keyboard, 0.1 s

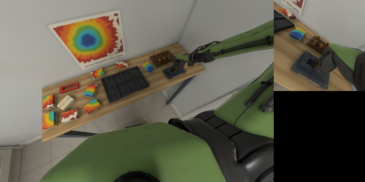R 281 503 449, 0 100 0, -45 -1 89, 7, tips 15 31 124, 15 61 126, 6 45 63, -10 43 56. Base. Head -11 63. Camera 553, 0 89 46, 100 0 0

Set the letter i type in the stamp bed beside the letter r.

> thumb 0 -6 1 index -1 5 1
